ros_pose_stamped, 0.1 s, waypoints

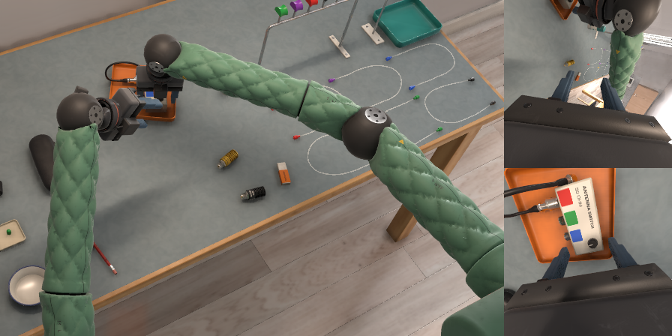R 1070 -23 849, 14 -7 -99, -46 -89 0, 73. L 911 111 1053, 7 -81 -58, -2 -58 82, 50. Camera 74 701 2396, 37 -43 -82, -58 -80 16
right_pose: {position: {x: 1.0699, y: -0.0230, z: 0.8488}, orientation: {x: 0.968, y: -0.238, z: 0.074, w: 0.017}}
right_gripper: {position: 0.0725}
left_pose: {position: {x: 0.9106, y: 0.1111, z: 1.0533}, orientation: {x: 0.888, y: 0.009, z: 0.034, w: 0.459}}
left_gripper: {position: 0.0499}

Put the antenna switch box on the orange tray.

right_pose: {position: {x: 1.0680, y: -0.0226, z: 0.8880}, orientation: {x: 0.968, y: -0.238, z: 0.078, w: 0.015}}
left_pose: {position: {x: 0.9105, y: 0.1109, z: 1.0535}, orientation: {x: 0.889, y: 0.005, z: 0.037, w: 0.456}}
